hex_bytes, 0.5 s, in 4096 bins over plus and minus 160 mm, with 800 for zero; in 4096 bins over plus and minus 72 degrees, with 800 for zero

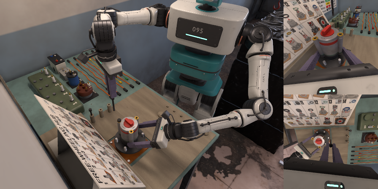R -115 505 551, 0 100 1, -53 -1 85, 14. L -28 712 494, -83 50 24, 28 0 96, 95. Base. Camera 1602, 1 68 73, 100 -1 0

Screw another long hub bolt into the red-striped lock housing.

7B43437328037F93E7F1C80080080080080080054A800800800
